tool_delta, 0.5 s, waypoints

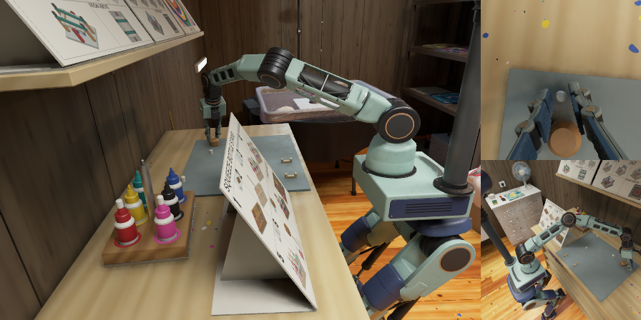R -152 457 1322, -12 93 36, 94 0 33, 25. Base. Camera 1342, -3 40 92, 100 7 0

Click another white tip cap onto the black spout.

R502500494500500500486 B500500500
